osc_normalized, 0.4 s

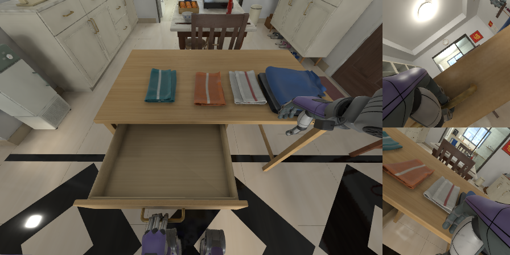R 442 -306 874, 9 0 -100, 100 -1 9, 46, tips 15 16 125, 21 77 126, 4 77 126, -13 78 121. L 193 92 663, 71 0 -71, -71 -1 -71, 0, tips 15 -45 122, 21 -53 126, 3 -47 124, -13 -51 122. Base. Head 0 54. Camera 183 0 1214, 58 0 -81, 0 -100 0

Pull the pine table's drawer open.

[0.000, 0.000, 0.000, 0.000, 0.000, 0.000, 0.04, 0.000, 0.000, 0.000, 0.000, 0.000, 0.000, 0.000, 0.000, 0.000, 0.000, 0.000, 0.000, -0.056, 0.001, -0.001, 0.000, 0.000, 0.000, 0.99, 0.000, -0.008, -0.010, 0.000, -0.013, 0.007, 0.000, 0.000, 0.000, 0.000, 0.000, 0.000, 0.002, 0.000, 0.000, 0.000, 0.000]
